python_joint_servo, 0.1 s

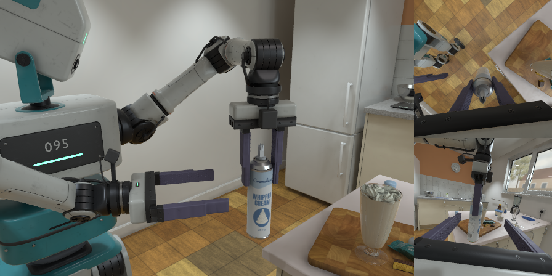R joints 115 3 -122 121 -20 -58 -44, 409 217 241, 50 87 0, 87 -50 0, 128. L joints -29 132 41 95 -54 90 -1, 437 324 241, 0 -1 -100, 53 85 -1, 53. Torso joints 381. Camera 856 -176 533, -73 61 -30, 65 76 -2
right.servo_j([1.999, 0.047, -2.132, 2.114, -0.351, -1.018, -0.764])
right.gripper.move(0.128)
left.servo_j([-0.514, 2.302, 0.718, 1.661, -0.941, 1.570, -0.024])
left.gripper.move(0.053)
torso.move(0.381)

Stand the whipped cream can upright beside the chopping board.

right.servo_j([2.006, 0.078, -2.143, 2.171, -0.365, -1.045, -0.771])
left.servo_j([-0.498, 2.203, 0.692, 1.633, -1.022, 1.622, -0.138])
left.gripper.move(0.043)
